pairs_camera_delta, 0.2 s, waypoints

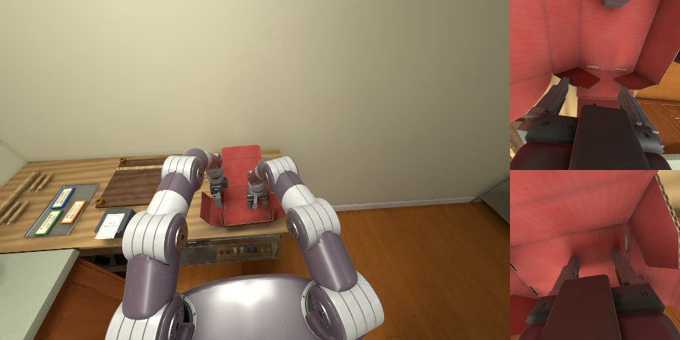R 7 180 957, 0 67 74, 99 -8 7, 64. L -168 129 898, 1 74 68, 5 67 -74, 94. Base. Camera 842, 0 -67 -74

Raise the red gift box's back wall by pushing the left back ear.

R: position x=+1 y=+11 z=+10 rotation rx=-0.1 ry=+0.0 rz=+0.1 grip=+1 | L: position x=+4 y=+24 z=-14 rotation rx=-4.0 ry=+1.0 rz=+0.4 | base forward=+0 left=+0 turn_left=+0.0
